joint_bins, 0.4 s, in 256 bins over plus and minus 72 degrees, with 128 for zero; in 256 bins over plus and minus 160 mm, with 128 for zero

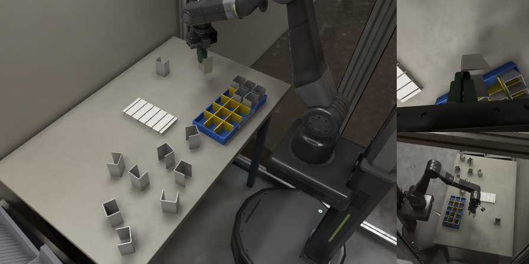R joints -1 36 78 0 66 30, 585 -54 176, 1 1 -100, -49 -87 -1, 2. Torso joints 484. Base. Camera -22 839 960, 38 -54 -75, -82 -57 0

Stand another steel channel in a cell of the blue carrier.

130 116 150 127 118 194 0 128 128 128 128
